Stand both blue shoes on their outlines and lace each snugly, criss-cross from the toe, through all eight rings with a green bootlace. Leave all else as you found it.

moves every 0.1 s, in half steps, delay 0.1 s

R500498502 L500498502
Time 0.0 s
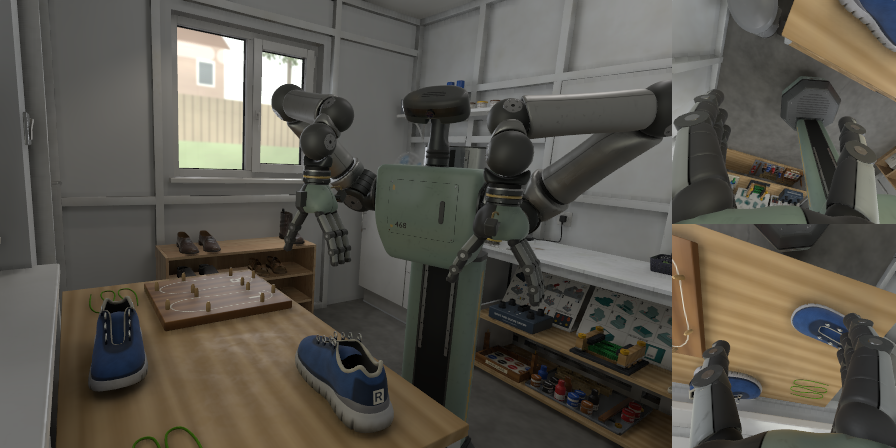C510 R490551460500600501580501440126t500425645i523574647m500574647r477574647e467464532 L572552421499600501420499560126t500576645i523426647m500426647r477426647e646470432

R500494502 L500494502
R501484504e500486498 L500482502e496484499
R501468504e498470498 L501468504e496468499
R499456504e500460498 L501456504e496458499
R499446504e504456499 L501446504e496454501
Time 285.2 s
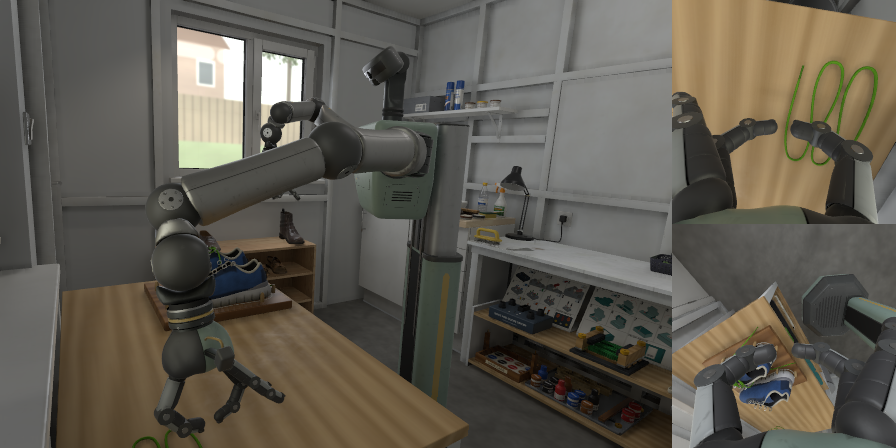C510 R443541608500600500599500513016t500482629i523602629m500516631r477603629e478453672 L458594373518598490422508438013t500516629i523402633m500486630r477400631e498496425

L476532535500502500500
L478538534
L485536527500502500500
L493530516i500496496
L499524506i500494494
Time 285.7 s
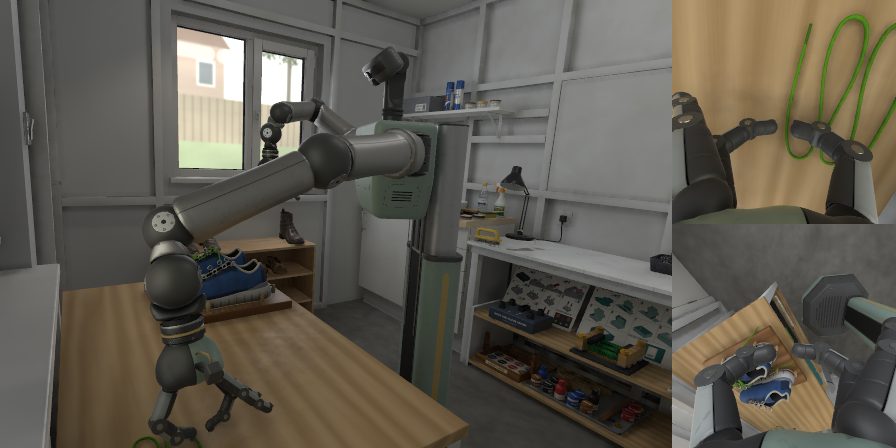C510 R443541608500600500599500513016t500482629i523602629m500516631r477603629e478453672 L453604380519598490421509439013t500516629i523402633m500486630r477400631e494502429

L503516504
hold
Li500496496
hold
L502498502i500496496
Li500496496
Li500496496
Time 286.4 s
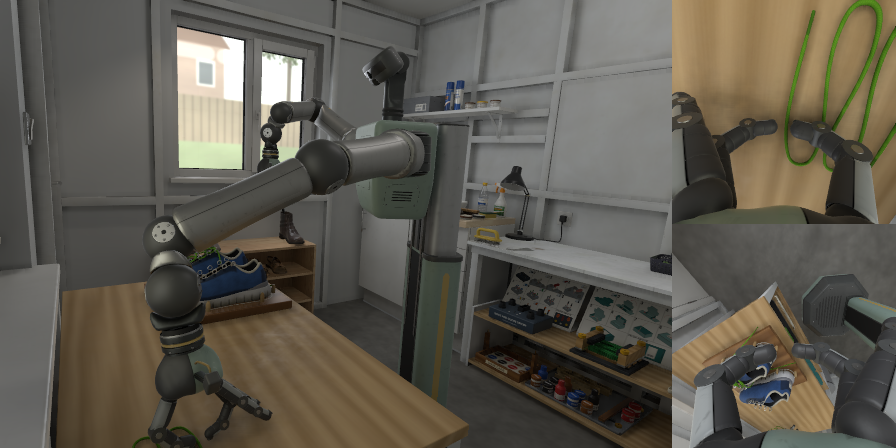C510 R443541608500600500599500513016t500482629i523602629m500516631r477603629e478453672 L453606380518598490421509439013t500516629i523401633m500486630r477400631e493504429

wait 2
L503498504
L503500504i500496496
L502500502
L502500502t500501500
hold
Li500496496
Lt500497501m500503501r500498498
Lt500496501m500504501
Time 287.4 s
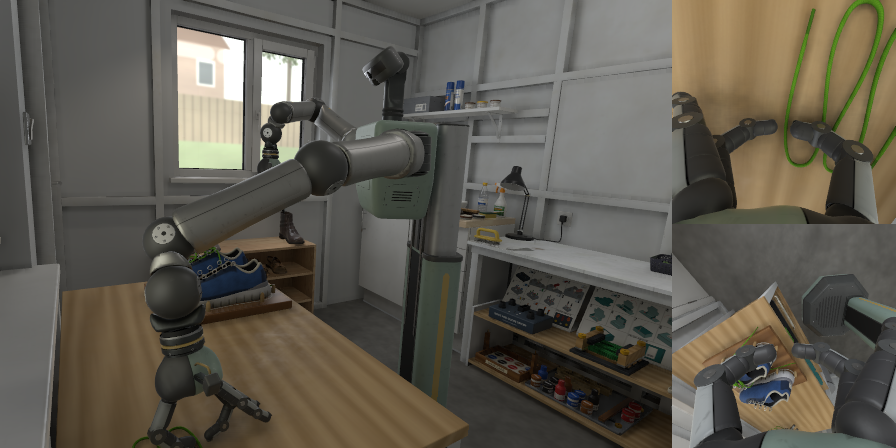C510 R443541608500600500599500513016t500482629i523602629m500516631r477603629e478453672 L453607380518598490421509439013t500516628i523402633m500486630r477400631e493504430

Li500495496m500505500
L505500503t500496501m500505500
Lt500497501m500506500
Lt500497501m500505500
Lt500497501m500505500
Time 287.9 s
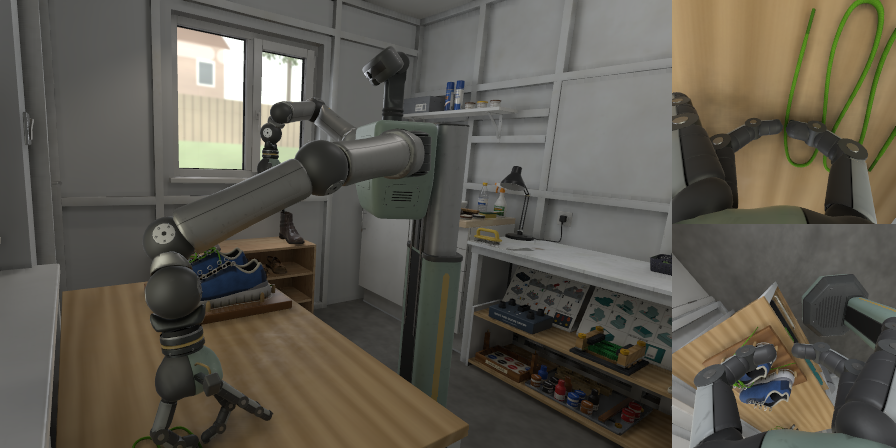C510 R443541608500600500599500513016t500482629i523602629m500516631r477603629e478453672 L453607380518598490421509439001t500511629i523399631m500492631r477400632e493504429

Lt500496500m500505499
Lt500496500m500506499
Lt500496500m500506499
Lt500498499m500505497
Lt500494496i500502502m500511493r500500499
Lt500491494i500505504m500516489r500503503
L502490502500498500500t500490493i500508507m500516488r500506505
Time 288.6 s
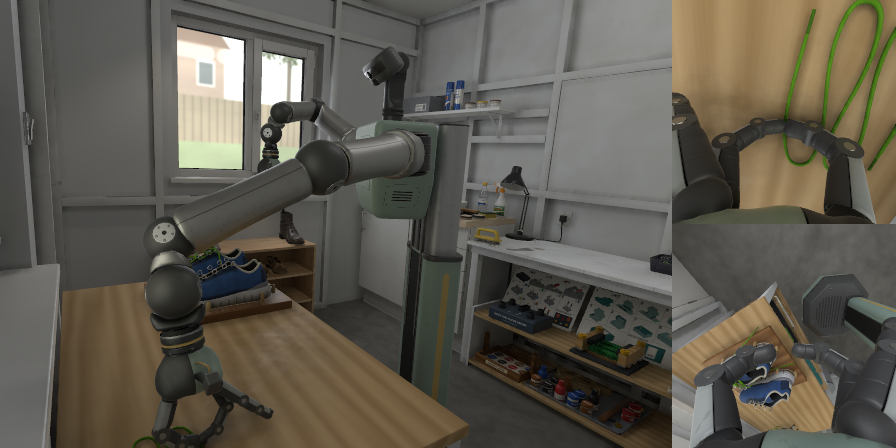C510 R443541608500600500599500513016t500482629i523602629m500516631r477603629e478453672 L453607380518598490421509439000t500509629i523399631m500495632r477402633e493504429

L502478502498494500500r500506504
L503458504498488502500i500506505r500506504
L502434512499478504500t500493496i500507505m500513492r500505503
L497430531497462507500t500495497m500509494r500507504
L490442559496444509500i500503502r500507504
